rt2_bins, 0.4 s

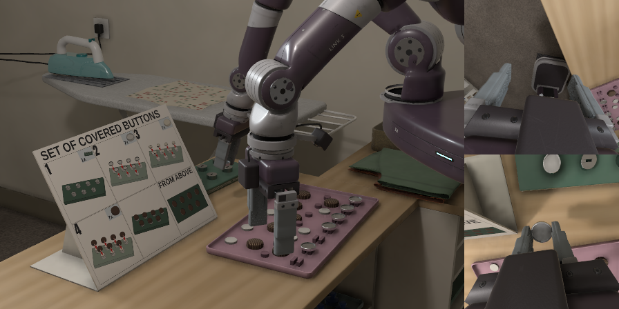R 378 -501 898, 18 -18 -97, -76 -65 -2, 33. L 535 191 1039, 0 0 -100, 0 -100 0, 94. Base. Camera 910 1104 1503, -31 -89 -33, -95 33 0

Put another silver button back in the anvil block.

0 173 67 120 127 129 123 187 128 128 128 128 128 128 0 128 128 128
